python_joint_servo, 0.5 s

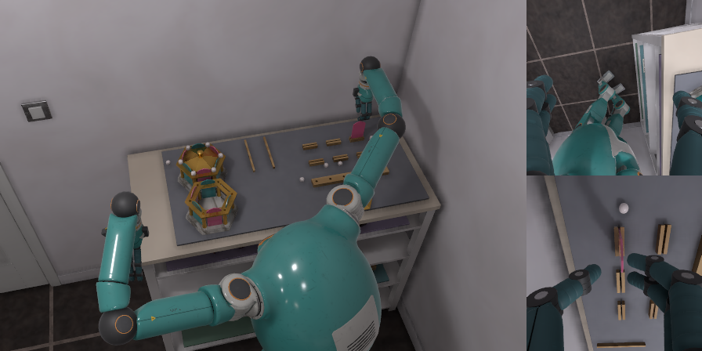R joints 102 105 -92 52 -71 92 -1, 381 -718 150, 0 0 -100, -86 50 0, 28, tips 0 -23 146, 12 22 147, -12 22 147. L joints 124 101 -69 115 -58 111 4, 355 340 287, 0 1 -100, 73 -69 -1, 126, tips 0 75 145, 12 -74 147, -12 -74 147. Torso joints 435. Base. Camera -521 710 1682, 46 -46 -76, -69 -72 1
right.servo_j([1.780, 1.826, -1.604, 0.899, -1.239, 1.598, -0.016])
right.gripper.move(0.028)
right.move_thumb(0.000, -0.023, 0.146)
right.move_index(0.012, 0.022, 0.147)
right.move_middle(-0.012, 0.022, 0.147)
left.servo_j([2.166, 1.764, -1.208, 2.001, -1.020, 1.931, 0.075])
left.gripper.move(0.126)
left.move_thumb(0.000, 0.075, 0.145)
left.move_index(0.012, -0.074, 0.147)
left.move_middle(-0.012, -0.074, 0.147)
torso.move(0.435)
base.move(0.000, 0.000, 0.000)

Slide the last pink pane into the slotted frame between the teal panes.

right.servo_j([1.769, 1.730, -1.609, 0.739, -1.242, 1.723, -0.088])
right.move_thumb(0.000, -0.023, 0.145)
right.move_index(0.012, 0.022, 0.146)
right.move_middle(-0.012, 0.022, 0.146)
